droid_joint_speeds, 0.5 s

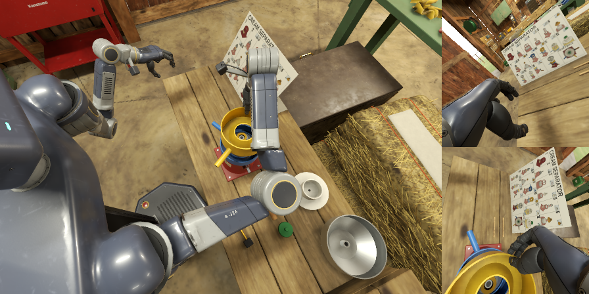R joints 7 89 -66 64 74 -97 13, 536 0 278, -29 -25 -92, 70 60 -38, 0, tips 15 40 124, 24 54 126, 6 54 125, -10 42 56, -22 41 51. L joints 85 31 -43 119 49 -88 -14, 422 399 217, 26 0 -96, -96 -1 -26, 60, tips 15 -9 124, 23 -84 126, 7 -84 125, -10 -40 66, -21 -39 59. Torso joints 535. Base. Camera 229 -263 864, 23 32 -92, 80 -60 -1

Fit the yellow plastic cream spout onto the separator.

[0.02, -0.14, -0.06, 0.06, -0.09, 0.10, 0.01, 1.00, 0.000, 0.000, 0.000, 0.000, 0.000, 0.000, 0.000, 0.000, 0.000, 0.000, 0.000, 0.000, 0.000, 0.000, 0.000, 0.00, 0.00, 0.00, 0.00, 0.00, 0.00, 0.00, 0.37, 0.000, 0.000, 0.000, 0.000, 0.000, 0.000, 0.000, 0.000, 0.000, 0.000, 0.000, 0.000, 0.000, 0.000, 0.000, 0.000, 0.000, 0.000, 0.000]
